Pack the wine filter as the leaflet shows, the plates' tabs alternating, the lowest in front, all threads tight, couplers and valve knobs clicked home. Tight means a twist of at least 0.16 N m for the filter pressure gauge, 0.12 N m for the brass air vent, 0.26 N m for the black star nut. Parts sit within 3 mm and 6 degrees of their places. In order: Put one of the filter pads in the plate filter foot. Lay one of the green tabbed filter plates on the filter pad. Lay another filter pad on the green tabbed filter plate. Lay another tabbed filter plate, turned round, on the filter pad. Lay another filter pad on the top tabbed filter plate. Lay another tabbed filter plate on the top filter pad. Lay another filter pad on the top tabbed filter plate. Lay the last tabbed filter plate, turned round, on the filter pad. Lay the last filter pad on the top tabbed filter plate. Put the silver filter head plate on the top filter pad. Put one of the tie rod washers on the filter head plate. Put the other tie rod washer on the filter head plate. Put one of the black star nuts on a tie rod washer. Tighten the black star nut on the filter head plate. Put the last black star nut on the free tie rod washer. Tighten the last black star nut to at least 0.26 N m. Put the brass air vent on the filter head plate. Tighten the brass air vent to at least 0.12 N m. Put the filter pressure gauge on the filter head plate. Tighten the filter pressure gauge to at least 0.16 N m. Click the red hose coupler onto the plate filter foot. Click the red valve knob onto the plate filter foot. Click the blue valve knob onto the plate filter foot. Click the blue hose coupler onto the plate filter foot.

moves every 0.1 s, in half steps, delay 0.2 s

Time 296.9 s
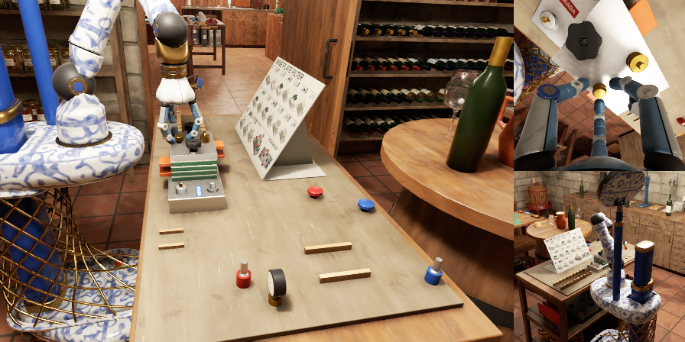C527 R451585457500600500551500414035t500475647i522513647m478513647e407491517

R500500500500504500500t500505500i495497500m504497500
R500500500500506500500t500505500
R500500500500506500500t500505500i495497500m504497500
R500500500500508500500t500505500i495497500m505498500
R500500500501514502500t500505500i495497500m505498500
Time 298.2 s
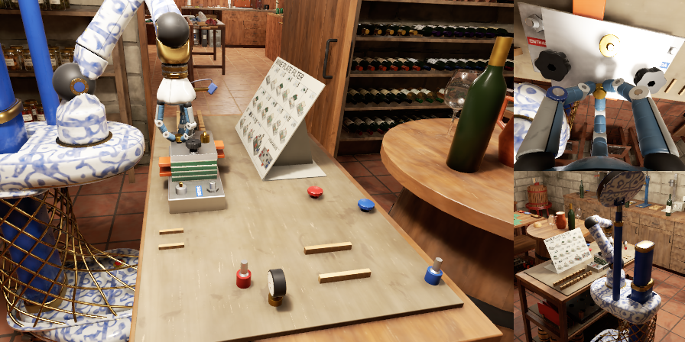C527 R452585457500600500476500403014t500486646i514506646m487509646e416499526

R499498498501610502500m531478473
R497498500501610502500
R497498500501610502500
R497498500501610502500i464486472m531478473
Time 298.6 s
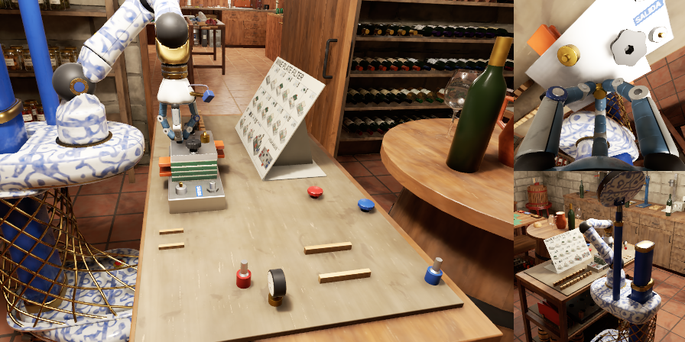C527 R452585457500600500414500449014t500486646i514505646m487509646e424508532

R498498501501610502500e536554515
R498498501501602502500
R498498501501566502500
Ri464487472
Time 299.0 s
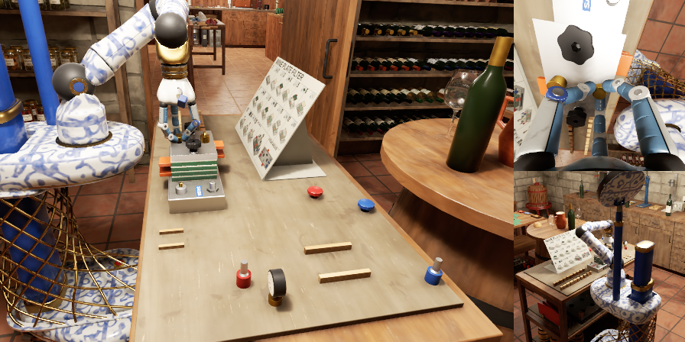C527 R452585457500600500403500526014t500485646i514506646m487509646e432518535

R498498501500504500500
hold
Rt500520488i471489481m525482481
R500498503500496500500t500507497i489496495m510494495
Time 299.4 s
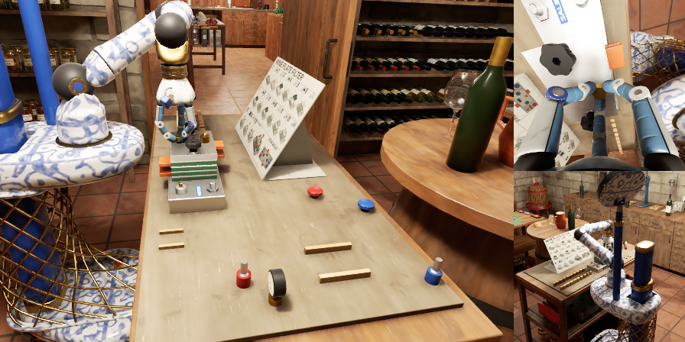C527 R451586457500600500415500553014t500486646i514506646m486509646e434522536

R500498503500494500500t500499500i501500500m500501500
R500498503500488500500t500499500i501500500m500501500
R500500500500478500500t500499500i501501500m499501500
R500500500500460500500t500499499i501501499m499501499
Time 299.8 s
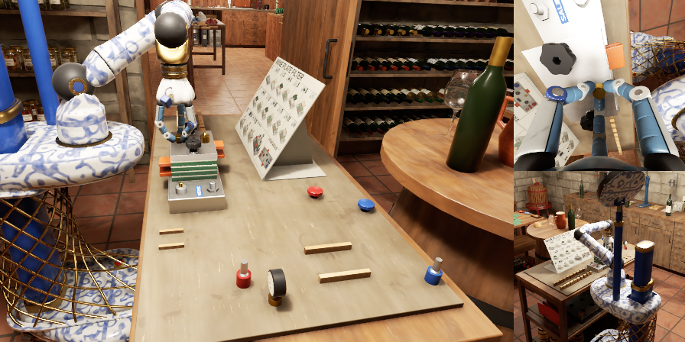C527 R451585457500600500415500552017t500484646i515507647m485509646e434522536

R498500501500440500500t500495499i505503499m495503499
R498500501500418500500t500492500i507505500m493504500e478466494
R500498500500402500500i505504500m495503500
R501498502499394498500t500496501m497501501
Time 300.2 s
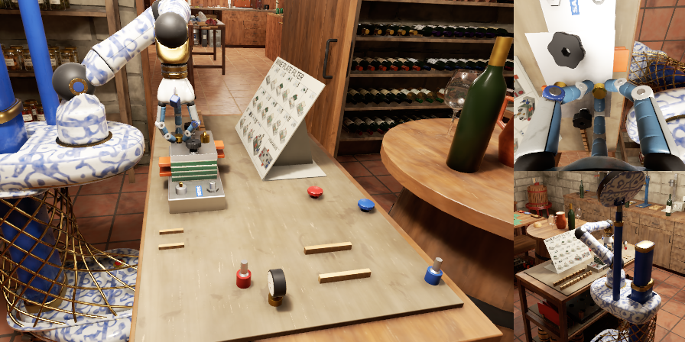C527 R451585457500600500404500527022t500481646i517508646m483510646e431518536

R500500500499394498500t500499500i501501500
R500500500499394498500e465456479
R500498500499394498500
R500498500499392498500
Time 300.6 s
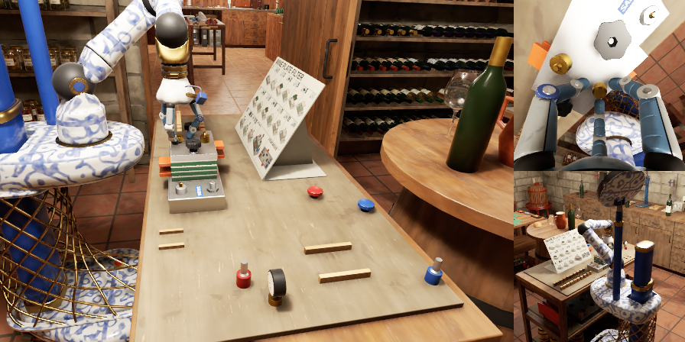C527 R451585457500600500410500456035t500474647i522512646m478513647e425509532

R500498500500392500500
R500500500500394500500
R500500500499394498500
R500498500500394497500
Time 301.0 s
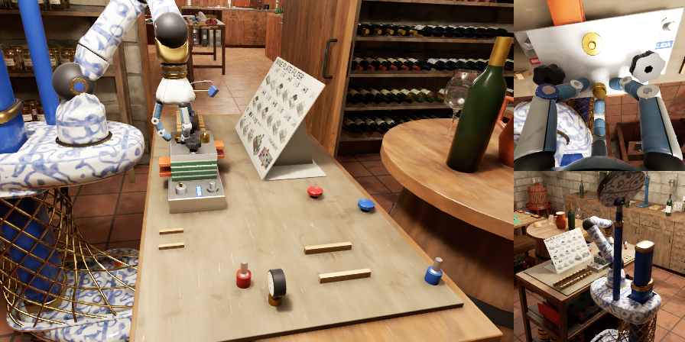C527 R451585457500600500467500406035t500474646i522512646m478513647e417499527

R500498500500400500500
R500498500500436500500
hold
hold
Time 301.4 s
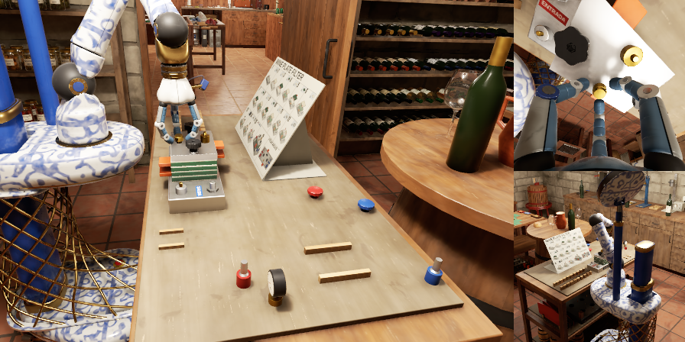C527 R451585457500600500541500409035t500474646i522512646m478513647e408492519

R500500500500500500500
hold
hold
R500500500500502500500t500502501i498499501m503499500
R500500500500504500500t500504501i496498501m505497500
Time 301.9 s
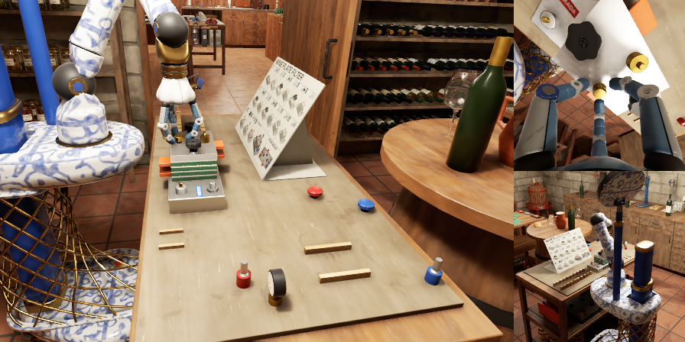C527 R451585457500600500551500414035t500474646i522512646m478513647e407491518

R500500500500506500500t500505500i496498500
R500500500500506500500t500506500i495497500m505497500
R500500500500510500500t500506500i495497500m505497500
R500500500500514500500t500505500i495497500m505497500
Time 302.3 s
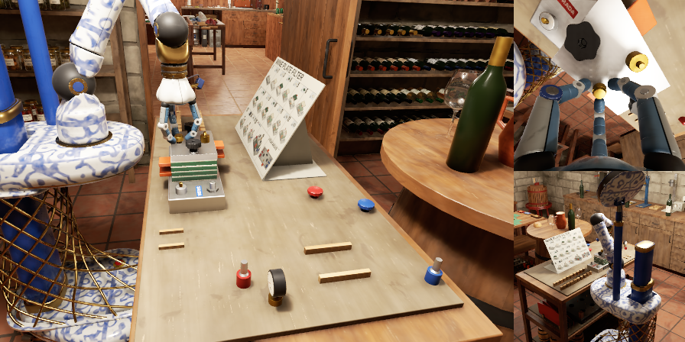C527 R451585457500600500549500413028t500478647i519511647m481511647e407491518

R500500500500528500500t500506500i495497500m505497500
R500500500500544500500t500502499i498499499m503499499
R500500500501570502500t500513494i484492491m515491491
R500500500501592502500t500523486i471485479m527483479
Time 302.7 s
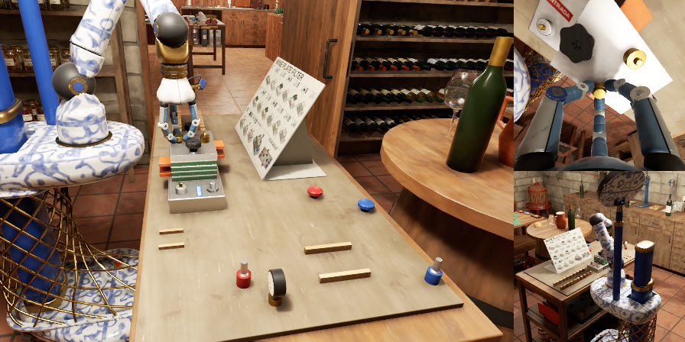C527 R451585457500600500538500407019t500483648i516508648m485509648e409492519

R500500500501604502500t500527483i467482474m531480474
R500500500500608500500t500528481i465482471m533479471
R499498498498608501500t500527482
R499498498501606502500i464486472m531477472
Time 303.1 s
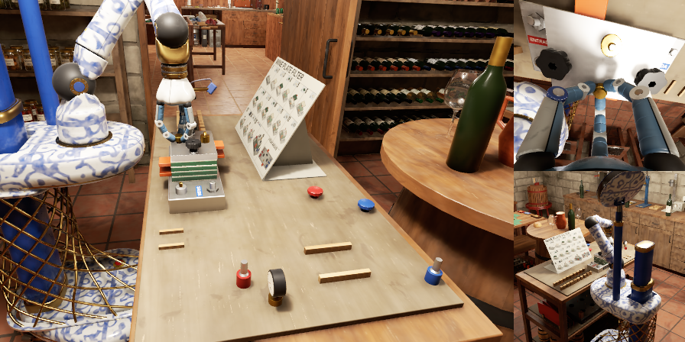C527 R451586457500600501478501402015t500485646i515506646m487509646e416499526

R499498498501606502500t500526483i463487472
R499498498501608502500
R499498498500608503500
R499498498501606502500i463488472m530475472e537552517
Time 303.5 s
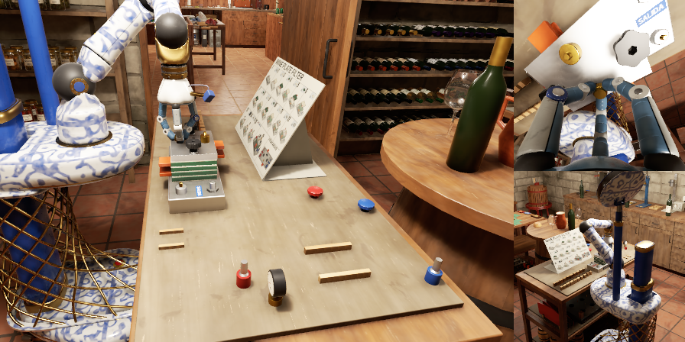C527 R452586457500600501416500446014t500486646i515504646m489510646e424508532

R497498500500606500500
R497498500500600500500
R497498500501564502500i462489472m530475471
R497498500501524502500
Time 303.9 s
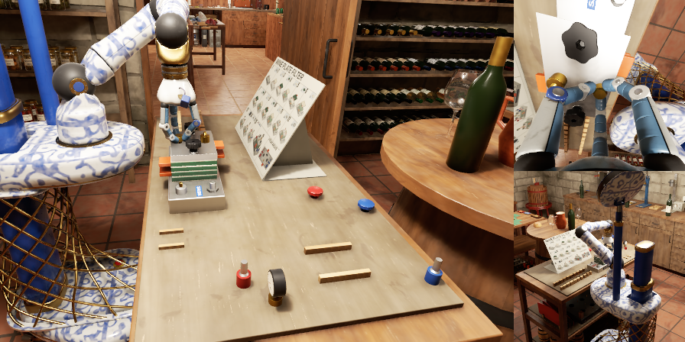C527 R452586457500600500402500520014t500486646i515505646m488510646e431518536

hold
R498498501500500500500
Ri465487473
R498500501
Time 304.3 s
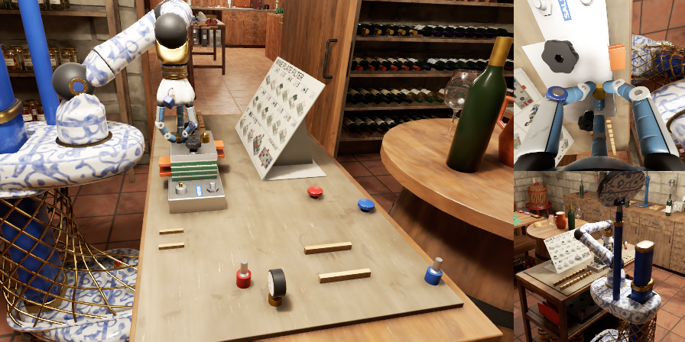C527 R451586457500600500412500547014t500485646i513507646m485507646e434522536

Ri467485474m535479471
hold
hold
R501498504500496500500t500523486i473485479m532484476
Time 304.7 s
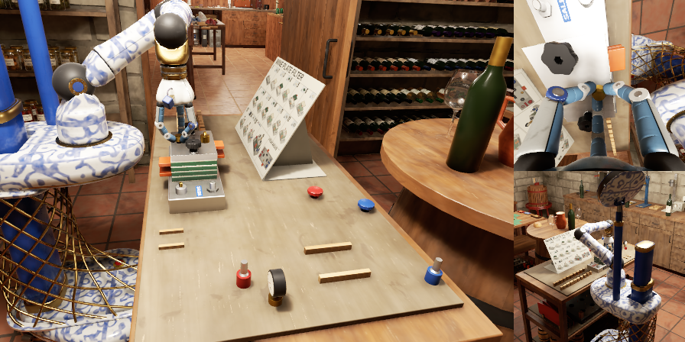C527 R451586456500600500412500547015t500485646i510509645m483506647e434521536

R499498506500494500500t500509495i490490493m515496493
R498496507500488500500t500498501i505494501m498510503
R498496507501480502500t500497501i506494501m497511503
R498498504501460502500t500497500i504496500m497510502
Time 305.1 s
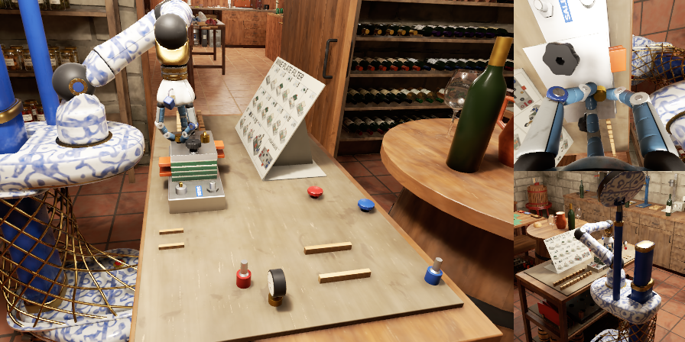C527 R452586456500600500411500546015t500487645i504516644m484493643e434521536

R500500503500440500500i503498499m498507501
R501500502499418498500t500497500i505500500m497506501
R500498500499404498500t500492500i510501500m496507500e472458489
R500498500500398500500t500492500i511501500m497506500
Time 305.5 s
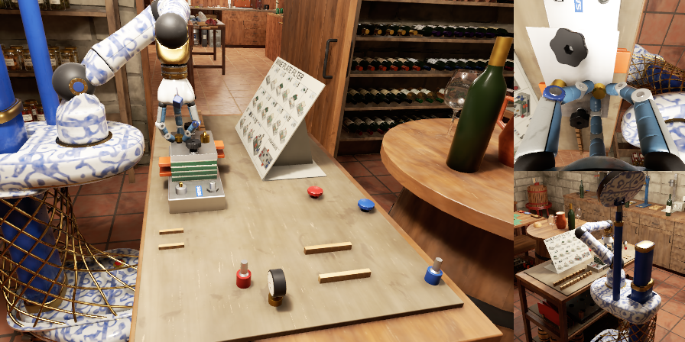C527 R451586457500600500402500521021t500482646i512513646m481504646e431518535

R500500500500396500500t500495500i507500500
R500498500499396498500i503500501
R500498500499396498500i500499501m500501501
R500498500499396498500m501501500
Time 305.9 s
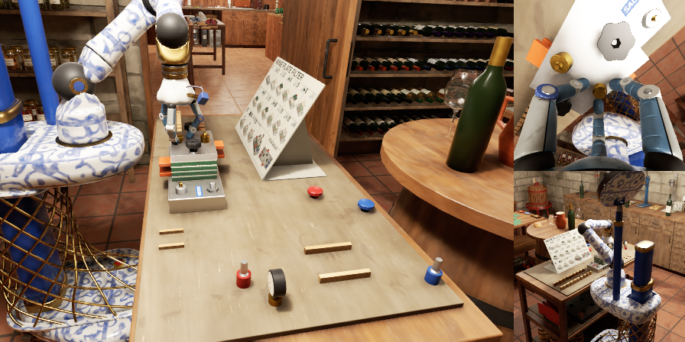C527 R451586457499600500413500451035t500474646i522513646m477511646e425508532

R500500500499398498500
R500500500500398500500
R500498500500396500500
R500498500499396498500
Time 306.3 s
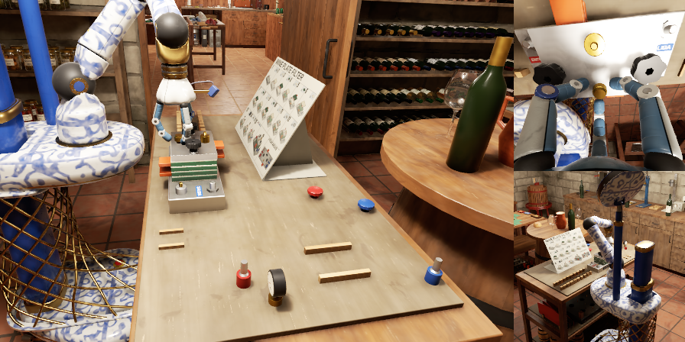C527 R451586457500600500469500405035t500474646i522513647m478512647e416499526

R499498498500404497500
R500498500500440500500
R500500500500476500500
R501500502
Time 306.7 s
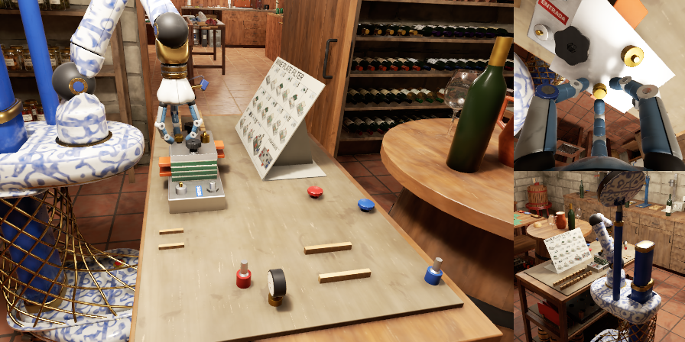C527 R451586457500600500541500409035t500474646i522513647m478513646e408492518

hold
Rt500501501i497499500m502499500
R500500500500504500500t500504501i495498500m504498500
Ri495498500
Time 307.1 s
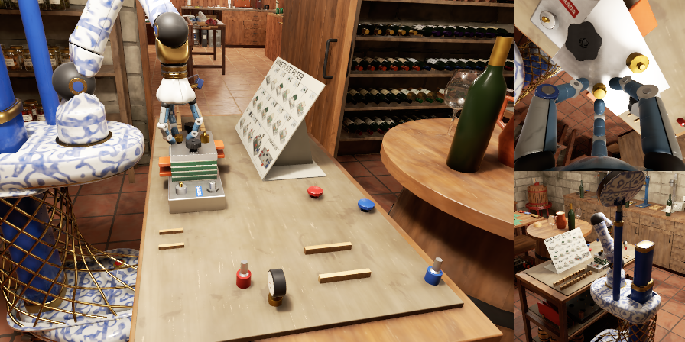C527 R451585457500600500551500414035t500474646i522513647m478513646e407491517

R500500500500504500500t500506500i495497500m504498500
R500500500500506500500t500506500i495497500m504498500
R500500500500510500500t500506500i495497500m504498500
R500500500500514500500t500506500i498498500m504497500
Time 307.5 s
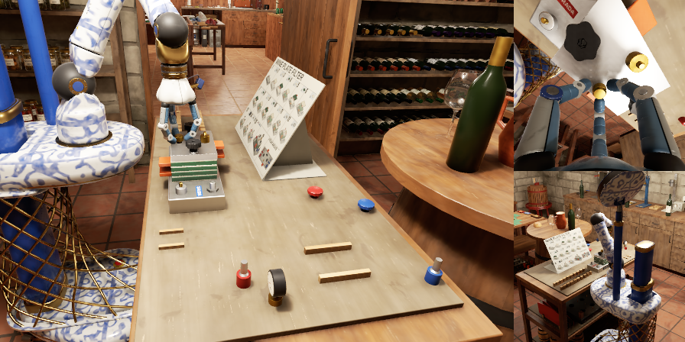C527 R451586457500600500549500413026t500478647i517510647m482511646e407491517

R500500500500528500500i500500499m504497500
R500500500501544502500t500511495i485492492m513492493
R500500500501574502500t500520488i473485482m523486483
R500500500501598502500t500524485i469483477m528483478
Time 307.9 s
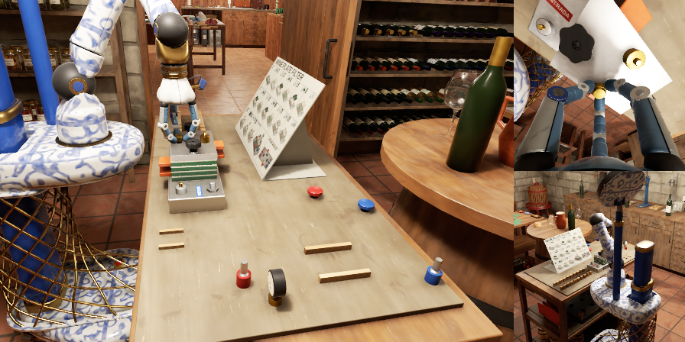C527 R451585457500600500538500408019t500483648i516509647m485509647e408492519

R500500500500610500500t500522487i472485480m525484481
R500500500500612500500t500524485i469483477m526482479
R500498500501614502500t500526483i467481474m529479475
R500498500501614502500t500527482i466480472m530479474
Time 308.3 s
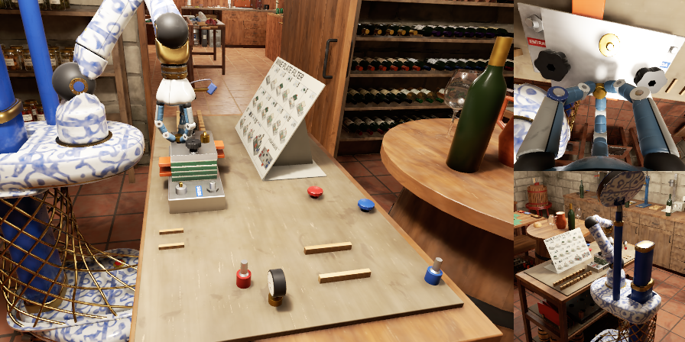C527 R451586457500600501475501403015t500485646i514508646m488510646e416498526

R500500500500614503500m530479473
R500498500501614502500e542556524
R500498500501612502500
R500500500501612502500
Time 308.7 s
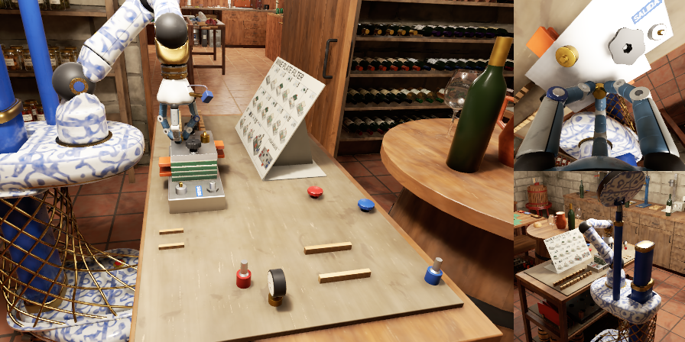C527 R451586457500600500412500452015t500485646i513508646m488510646e424508532

R500500500501614502500
R500498500501606502500e532550509
R500498500501568502500m529478473
R500498500500526500500
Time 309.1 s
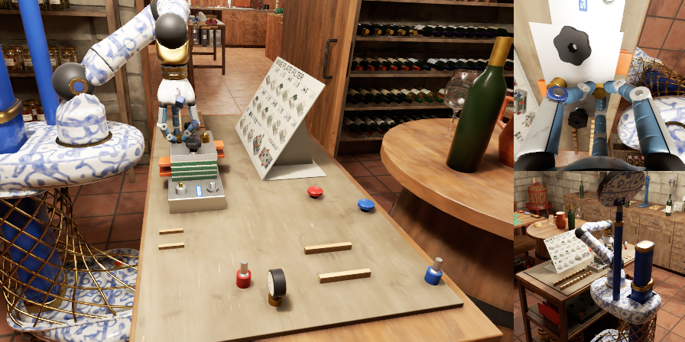C527 R451586457500600500405500532015t500485646i514508646m488510646e432519536

Rt500525484i468482475m527479477
Rt500522486i471483479m524480480
Rt500515492i480489488m517487489
R500498500500498500500t500505498i493496497m506495497
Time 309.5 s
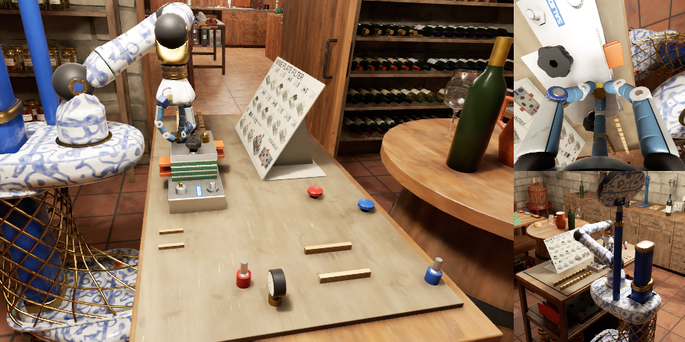C527 R451586457500600500419500559015t500485646i513508646m488509646e435524537

R500498500500496500500t500499500i501500500m500501500
R500500500500490500500i501500500m500501500
R500500500500480500500t500499499i501501499m499501499
R500500500500462500500t500499499i501501499m499501499
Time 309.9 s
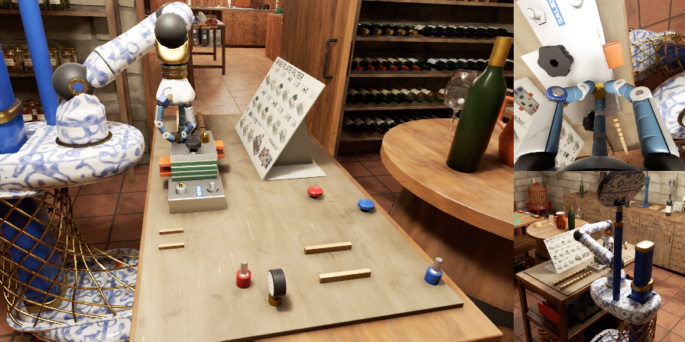C527 R451586457500600500418500557018t500483647i515509647m486510646e434523537

R500500500500440500500t500495500i504502500m495503500
R500500500500414500500t500491500i507503500m493503500e477462492
R500498500499394498500
R500498500499386498500t500496500i503501500m497500500
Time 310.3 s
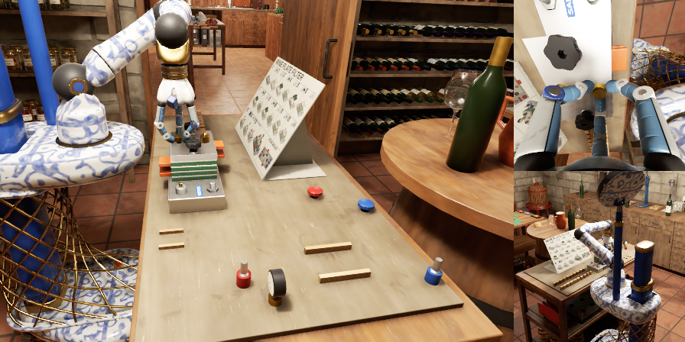C527 R451586457500600500406500534023t500481646i517511646m484511646e432520536

R500498500499384498500e464452482
R500500500500384500500t500501500
R500500500500384500500
R500498500499384498500m499500500
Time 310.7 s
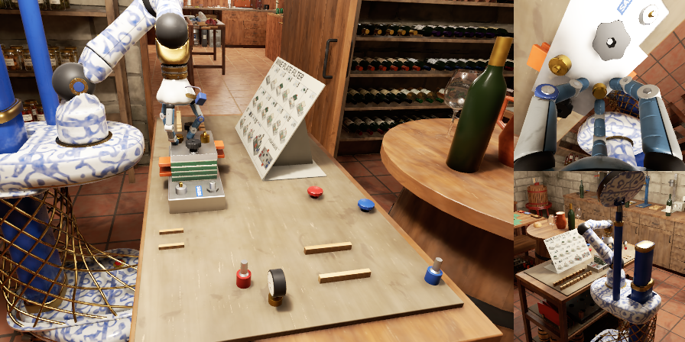C527 R452586457500600500410500456035t500474646i522513646m479513646e425509533

R500498500500384497500
R498500501499384498500
R500500500499384498500
R501498502499382498500
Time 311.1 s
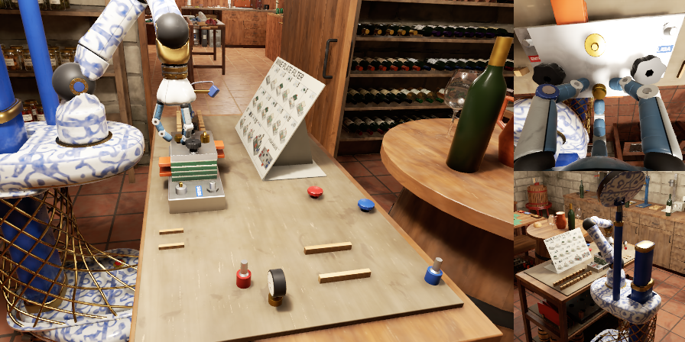C527 R452586457500600500473500404034t500475646i522512646m478512646e416499526

R500498500500390500500
R500498500500430500500
hold
hold
